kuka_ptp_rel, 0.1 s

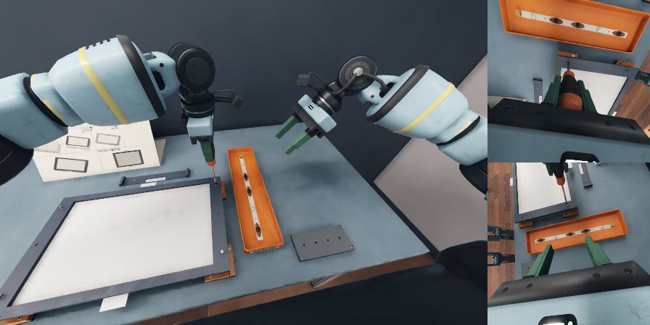R joints 106 53 -68 96 -64 77 133, 521 -190 214, 1 65 -76, 100 0 1, 62. L joints 125 12 -90 79 100 -94 -27, 527 19 199, 0 -1 -100, -100 7 0, 29. Torso joints 430. Base. Head -10 45. Camera 181 -15 492, 70 -13 -70, -18 -98 0

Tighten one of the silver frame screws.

R: PTP_REL {A1 -0.11, A2 0.03, A3 -0.03, A4 0.01, A5 -0.01, A6 -0.06, A7 -0.06}
L: PTP_REL {A1 -0.08, A2 -0.33, A3 -0.06, A4 -0.24, A5 -0.24, A6 -0.24, A7 -11.98}
L: GRIP(0.3)
